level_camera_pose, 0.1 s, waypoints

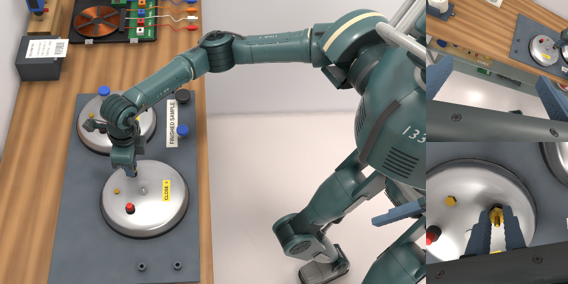R -199 1051 723, 1 100 0, 9 0 100, 17. L 254 689 314, -74 67 3, -12 -17 98, 110. Base. Camera 1123, 0 80 61, 100 0 0
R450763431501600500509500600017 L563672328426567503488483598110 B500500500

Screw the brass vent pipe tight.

R451762430501600499554500584007 L564672328
